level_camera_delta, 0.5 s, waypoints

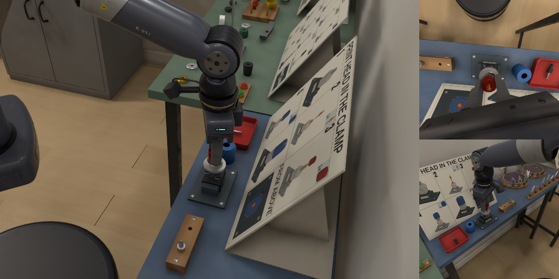R 28 539 583, 0 100 0, -8 0 100, 27. Camera 638, 2 65 76, 100 -3 0

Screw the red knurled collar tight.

R500500500500505500510
